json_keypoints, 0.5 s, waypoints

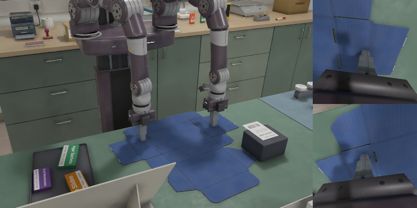R 407 -71 15, 1 0 -100, 1 100 0, 0. L 425 255 15, -1 0 -100, 1 100 0, 0. Base. Camera 1343 -424 689, -81 36 -46, 40 92 1
{"right": {"points": [405.7, -71.4, 135.1, 406.8, -81.3, 15.1, 406.9, -61.3, 15.1]}, "left": {"points": [425.8, 255.5, 135.1, 424.8, 264.9, 15.1, 424.5, 244.9, 15.2]}, "base": [0.0, 0.0, 0.000]}

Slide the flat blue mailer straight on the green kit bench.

{"right": {"points": [375.6, -53.2, 131.4, 375.9, -63.3, 11.3, 376.1, -42.9, 11.4]}, "left": {"points": [431.8, 271.9, 132.3, 430.6, 281.7, 12.3, 430.4, 261.4, 12.4]}, "base": [0.1, -0.3, -0.001]}
